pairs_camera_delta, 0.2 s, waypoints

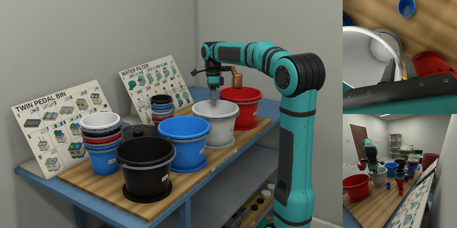R 186 -52 1623, 4 97 25, 3 -25 97, 24. Camera 722, -4 -93 -37

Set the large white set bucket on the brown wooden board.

position x=+0 y=+0 z=+0 rotation rx=-0.1 ry=+0.0 rz=-0.1 grip=+6
